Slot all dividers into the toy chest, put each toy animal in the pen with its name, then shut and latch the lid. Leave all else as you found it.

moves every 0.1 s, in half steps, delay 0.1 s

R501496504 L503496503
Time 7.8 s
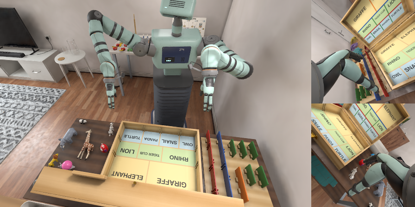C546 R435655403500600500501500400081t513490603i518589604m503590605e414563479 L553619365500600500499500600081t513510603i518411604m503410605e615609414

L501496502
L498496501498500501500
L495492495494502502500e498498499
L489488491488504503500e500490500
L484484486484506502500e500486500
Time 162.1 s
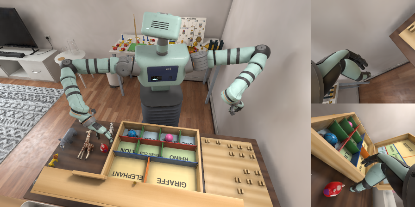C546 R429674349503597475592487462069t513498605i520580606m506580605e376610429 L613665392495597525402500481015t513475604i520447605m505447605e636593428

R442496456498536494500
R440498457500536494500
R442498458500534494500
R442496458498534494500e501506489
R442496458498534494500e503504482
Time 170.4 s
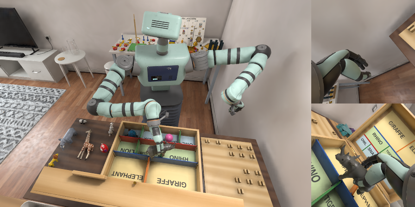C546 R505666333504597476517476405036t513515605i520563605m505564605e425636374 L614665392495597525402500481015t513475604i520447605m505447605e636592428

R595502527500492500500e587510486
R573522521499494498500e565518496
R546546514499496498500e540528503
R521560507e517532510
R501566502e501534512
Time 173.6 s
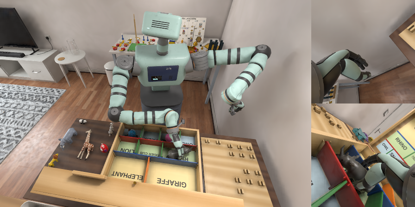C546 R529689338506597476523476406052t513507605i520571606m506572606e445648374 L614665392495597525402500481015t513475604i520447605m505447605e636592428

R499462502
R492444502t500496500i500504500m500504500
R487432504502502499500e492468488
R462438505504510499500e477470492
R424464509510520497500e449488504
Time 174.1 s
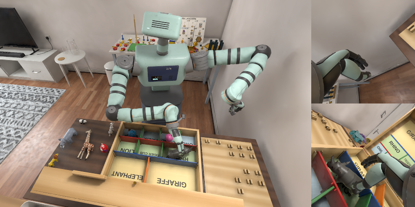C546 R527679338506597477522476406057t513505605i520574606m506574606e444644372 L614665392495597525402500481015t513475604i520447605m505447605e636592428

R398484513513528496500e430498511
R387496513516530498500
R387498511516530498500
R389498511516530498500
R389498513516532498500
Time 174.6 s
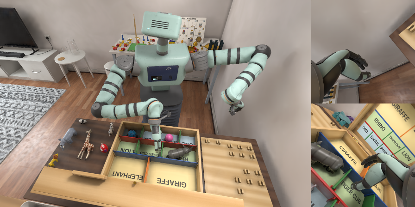C546 R501674341505599487499487401060t513503605i520575606m506575606e425642376 L613665392495597525402500481015t513475604i520447605m505447605e636592428

R387498513516532498500
R387500513516530498500
R387500513516530498500
R387498511516532498500
R387498511516530498500
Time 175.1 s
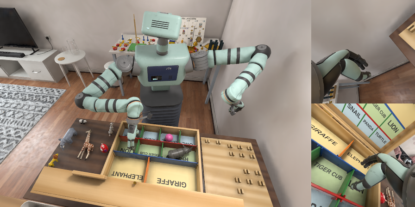C546 R468674345507600501468503405060t513503605i520575606m506575606e402635387 L613665392495597525402500481015t513475604i520447605m505447605e636592428

R385498514515530496500
R387498513513530496500
R387500513514530498500
R389500513516530498500
R399512512514528498500
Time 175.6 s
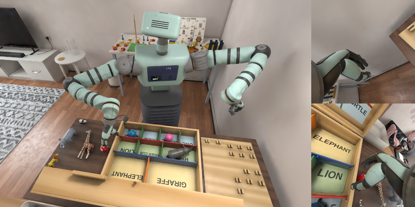C546 R440674348513599511445516418060t513503605i520575606m506575606e385623405 L613665392495597525402500481015t513475604i520447605m505447605e636592428

R420534510510522499500
R446546507508514500500
R472544504
R492532502500502500500
R499512502
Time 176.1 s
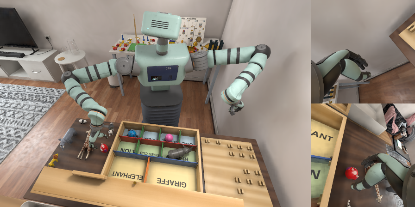C546 R421683351517597518432525431060t513503605i520575606m506575606e380620414 L613665392495597525402500481015t513475604i520447605m505447605e636592428

hold
hold
hold
hold
R502498501
hold
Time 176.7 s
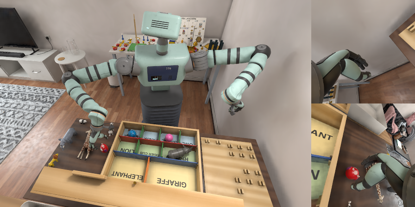C546 R421685351517597517432524431060t513503605i520575606m506575606e380621414 L613665392495597525402500481015t513475604i520447605m505447605e636592428

hold
hold
R502512499
R504526499500498500500t500501500i500499500m500497500
R504534499t500503500i500497500m500495500
R504538499500498500500
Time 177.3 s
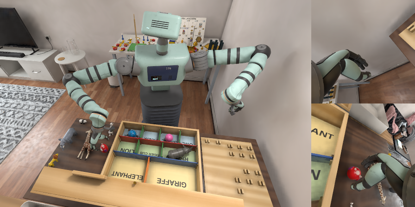C546 R422689350517597518432524430059t513503605i520575606m506575606e380624413 L613665392495597525402500481015t513475604i520447605m505447605e636592428

R502534499t500503500i500497500m500497500
R501526502t500503500i500497500
R501512502t500503500
Rt500501500i500499500m500498500
Rt500507500i500497500m500495499
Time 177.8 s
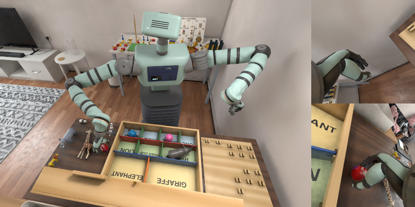C546 R422697350517597518433525430050t513507605i520571606m506570606e381629412 L613665392495597525402500481015t513475604i520447605m505447605e636592428

Rt500503500i500496500m500497500
Rt500503500i500496500m500495500
Rt500504499i500495499m500495500
Ri500495500m500495500
Rt500504500i500495500m500495500
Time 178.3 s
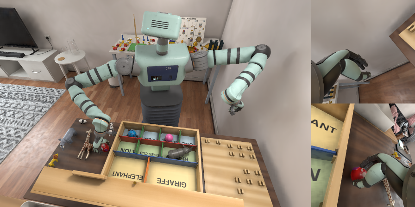C546 R422697350517597518433524430040t513512605i520566605m505564605e381629412 L613665392495597525402500481015t513475604i520447605m505447605e636592428

Rt500499500i500495500m500499500
Ri500495500
Ri500495500
Ri500495500
Ri500495500
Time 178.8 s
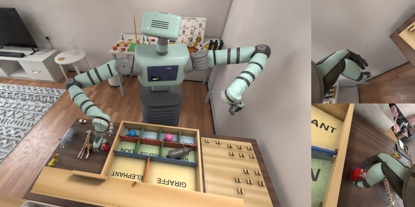C546 R422697350517597518433524430035t513513604i520559605m506562605e381629412 L613665392495597525402500481015t513475604i520447605m505447605e636592428

Ri500494500
Ri500494500
Ri500494500
Ri500494500
Ri500493500
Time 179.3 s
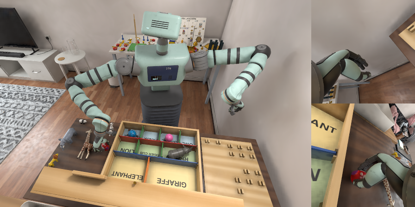C546 R422697350517597518433524430031t513513604i520550606m506562605e381629412 L613665392495597525402500481015t513475604i520447605m505447605e636592428

Rt500506500i499497499m500498500
Rt500512499i499497498m500495499
Rm500496499
Rt501510499i499495498m500495499
Ri499496499m500496499
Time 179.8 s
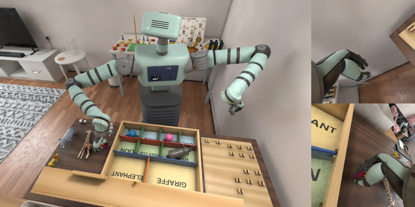C546 R422697350517597518433524430018t513521604i520545605m505558605e381629412 L613665392495597525402500481015t513475604i520447605m505447605e636592428

Rt500499501i500501501m500499501
Rt499502501i501499501m500497501
Rt499503501m500497501
Rt500505500m500495500
R499494502t500502500i499500500m500499500
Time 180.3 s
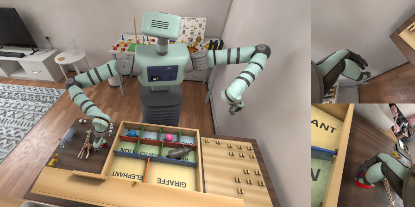C546 R422697350517597518433524430012t513524605i520543605m506555605e381629412 L613665392495597525402500481015t513475604i520447605m505447605e636592428

R499474502t501508498i499496499m500496499
R501452502t501513496i498494498m499494497
R501428502t500508498i499496499m500496498
R503410503500498500500m500497499
R520404503500492500500t501505499i499497499m500498500
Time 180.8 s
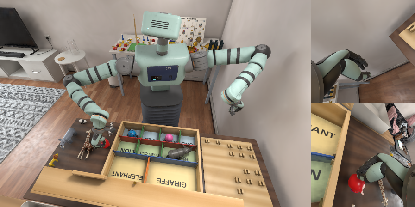C546 R422690350517597518433524430000t513532603i519539605m505549604e380623413 L613665392495597525402500481015t513475604i520447605m505447605e636592428

R541412505500486500500t500498501i501502500m500501501
R569444508500476500500t500501501m500498501
R594476509502466499500t500502501m500498501
R581492508502470499500t501504501m500497501
R539498506t501505500m500496501
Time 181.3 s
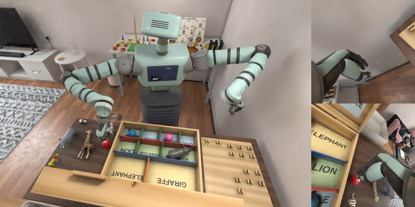C546 R437670351513597520447524419000t512532605i520540605m505547605e383619407 L613665392495597525402500481015t513475604i520447605m505447605e636592428

R509498504t501503499i500502500m500499500
Rt501506498i499500500m500498499
R499496502500500500500i500501500
Rt501506498i500499500
R497498503498494499500t501500500i501505501m500504501
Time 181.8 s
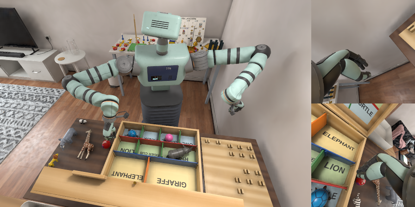C546 R442670352512597521452524416000t512534605i519540605m505544605e385620404 L613665392495597525402500481015t513475604i520447605m505447605e636592428

R493500504497486497500t500484502i504520503m500517502
R487500506496478495500t500469501i501531501m500526501
R483500507496470493500t500468500i500528500m500526500
R481500507493466491500t501478498i498519498m500520498
R481502507493464491500i498510498
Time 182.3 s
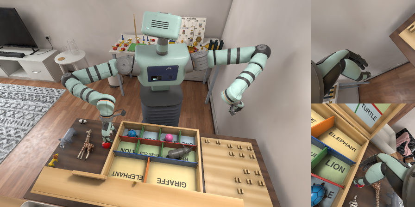C546 R439671352512597521468523408045t512510606i522568607m505568607e381619410 L613665392495597525402500481015t513475604i520447605m505447605e636592428

R481502505493464491500t500496499m500505499
R481500505493466491500
R481500507493466491500i500501500
R479502508493464491500
R479502508493464491500
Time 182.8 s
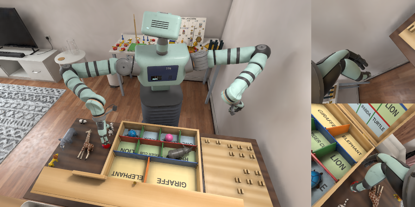C546 R434672354513597519502519402066t513500605i520578605m505578605e377613422 L613665392495597525402500481015t513475604i520447605m505447605e636592428

R481500507495466491500
R481500507495466491500
R481502505493464491500
R481502505493464491500
R481500505493464491500
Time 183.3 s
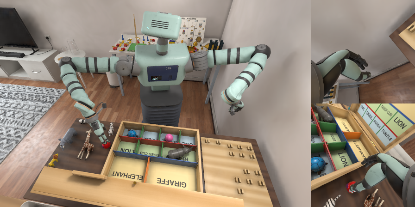C546 R430673355515597518533513406066t512500605i520578606m505578605e376606428 L613665392495597525402500481015t513475604i520447605m505447605e636592428

R481502507493464491500
R481504507493464491500
R483520507494468493500
R486542508495472495500
R490550507497480497500
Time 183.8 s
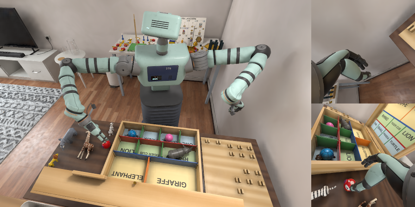C546 R424676356517597517565502424066t512500605i520578606m505578605e375611430 L613665392495597525402500481015t513475604i520447605m505447605e636592428

R495546504499490498500
R499528502
hold
hold
hold
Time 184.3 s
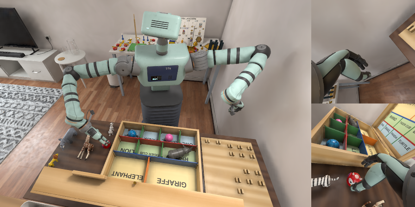C546 R422686357517597518572500431066t512500605i520578606m505578605e375621429 L613665392495597525402500481015t513475604i520447605m505447605e636592428

hold
R501514502
R501530502498500501500
R501540502
R501544502t500502500i500498500m500497500
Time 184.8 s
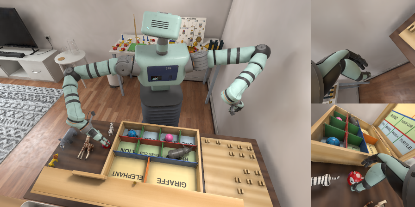C546 R423689357517597517572500431066t512500605i520578606m505578605e375624429 L613665392495597525402500481015t513475604i520447605m505447605e636592428

R500538500t500504500i500496500m500495500
R501528502t500504500i500496500
R501512502t500501500i500501500m500499500
Rt500505500i500498500m500497500
Rt500502500m500499500
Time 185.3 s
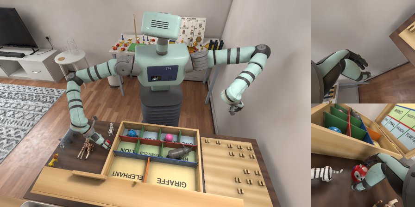C546 R423699357517597517572500431059t513503605i520575606m505574605e376632429 L613665392495597525402500481015t513475604i520447605m505447605e636592428

Rt500503500i500499500m500498500
Rt500507500i500497500m500495500
R501498502t500504500i500496500
Rt500504500m500495500
Rt500504500i500496500m500495500
Ri500496500m500495500
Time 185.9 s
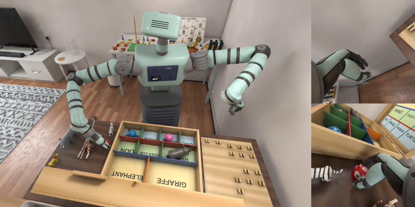C546 R423699356517597517572500431046t513510605i520570606m505567605e376632429 L613665392495597525402500481015t513475604i520447605m505447605e636592428

Rt500504500i500496500m500495500
Rt500504500i500495500m500495500
Rt500504500i500495500m500498500
Rt500499500i500495500m500501500
Ri500497500m500501500
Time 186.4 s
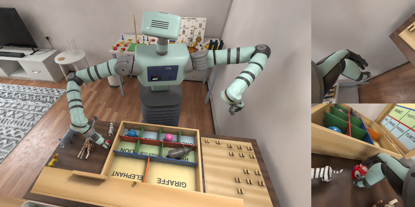C546 R423699356517597517572500431037t513514605i520564606m505563605e376632429 L613665392495597525402500481015t513475604i520447605m505447605e636592428

Rt500506499m500496499
Rt501512498i500496499m500493498
Rt501514498i500495499
Ri500494499m500493499
hold
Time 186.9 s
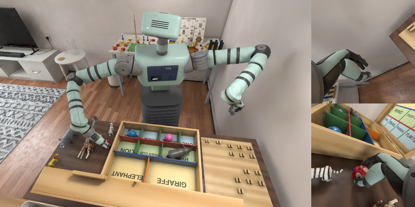C546 R423699357517597517572500431032t513517604i520561605m505562605e376632429 L613665392495597525402500481015t513475604i520447605m505447605e636592428

Rt500511498m500492498
Ri499495499
hold
R501494502
R501476502
R501452502
